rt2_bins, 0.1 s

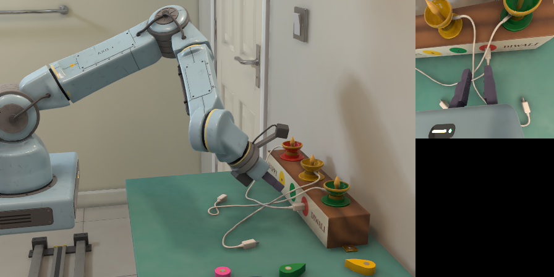R 609 -242 90, 72 9 -68, 13 -99 1, 24. Camera 277 -1261 533, 17 94 -31, 98 -18 -1

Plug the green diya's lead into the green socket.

0 122 135 129 128 128 142 155
